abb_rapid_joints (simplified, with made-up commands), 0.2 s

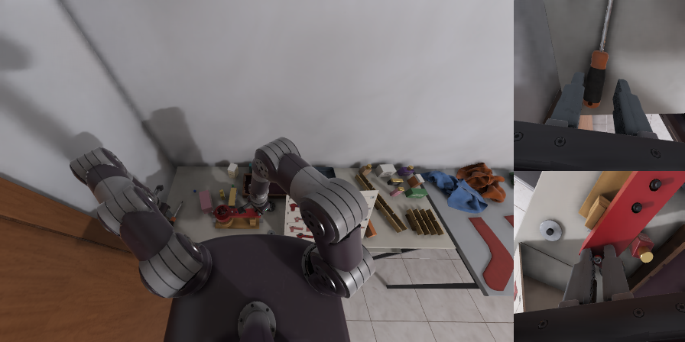R joints -34 34 51 86 0 9 79, 327 -8 907, -1 -1 -100, 71 70 -1, 13. L joints 46 72 1 100 -1 7 122, 324 466 859, 0 0 -100, -22 -97 0, 36. Torso joints 862. Base. Head 0 56. Camera 12 3 1726, 56 0 -83, 0 -100 0
T_ROB_R: MoveAbsJ [-34.0,34.3,51.5,85.8,0.3,9.1,78.9], v10, fine, tool0;
T_ROB_R: g_MoveTo 13.4;
T_ROB_L: MoveAbsJ [46.3,72.0,1.0,99.9,-0.9,6.9,121.7], v10, fine, tool0;
T_ROB_L: g_MoveTo 35.9;
Set_torso [861.8];
Set_base [0.0,0.0,0.0];
Set_head [-0.1,56.0];

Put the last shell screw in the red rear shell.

T_ROB_R: MoveAbsJ [-34.1,33.8,51.5,86.3,0.2,9.1,79.1], v10, fine, tool0;
T_ROB_R: g_MoveTo 22.7;
T_ROB_L: MoveAbsJ [46.2,77.6,1.8,94.9,-0.9,4.9,121.8], v200, fine, tool0;
Set_base [0.1,0.0,0.0];
